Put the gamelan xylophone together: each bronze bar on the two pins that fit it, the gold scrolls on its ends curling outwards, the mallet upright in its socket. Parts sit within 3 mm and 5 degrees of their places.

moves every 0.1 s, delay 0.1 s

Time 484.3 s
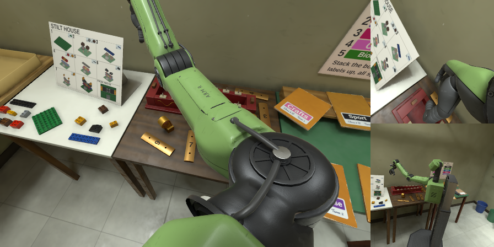C552 R458576410504597478485522596031t515515608i516579608m506544574r490540566e490560343 E454553

R534538517504509497500
R534537517504509497500
R534537517505509497500
R534537516505509497500
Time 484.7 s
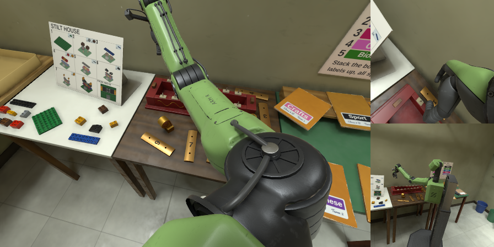C552 R472592418506598483500517599031t515515608i516579608m506544574r490540566e500571344 E454553

R534538515505508497500
R535538514505508497500
R535537513506508497500
R535537512506508498500
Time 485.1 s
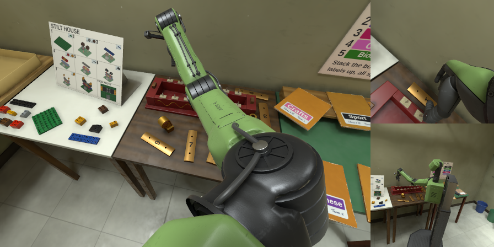C552 R487608425509599490512509599031t515515608i516579608m506544574r490540566e510580343 E454553

R533536511505508499500
R528530508505506499500
R521522505504504499500
R512511503
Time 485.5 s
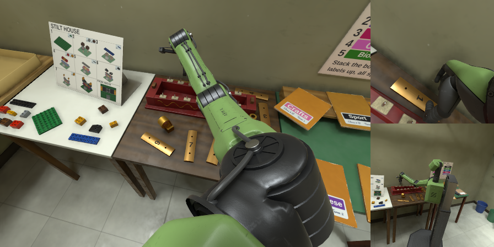C552 R500622429510599496522502597031t515515608i516579608m506544574r490540566e518586340 E454553

R504503501
hold
hold
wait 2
R500505500e500506500
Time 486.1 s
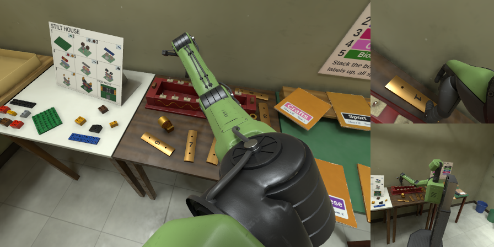C552 R502624430510599497523501597031t515515608i516579608m506544574r490540566e520587340 E454553

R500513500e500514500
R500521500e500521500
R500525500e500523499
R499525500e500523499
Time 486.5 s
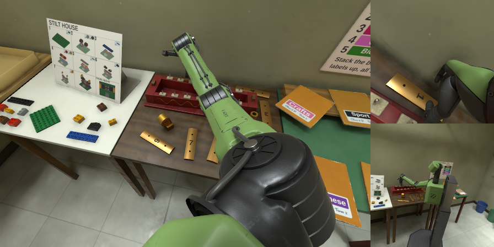C552 R502624430510599497523501597031t515515608i516579608m506544574r490540566e520587340 E454553

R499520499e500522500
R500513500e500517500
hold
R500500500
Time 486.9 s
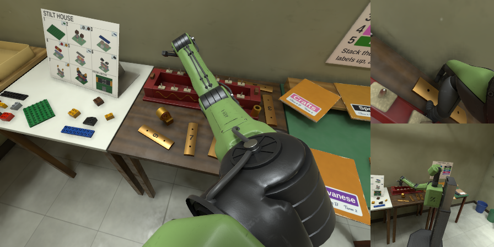C552 R502624430510599497523501597031t515515608i516579608m506544574r490540566e520587340 E454553

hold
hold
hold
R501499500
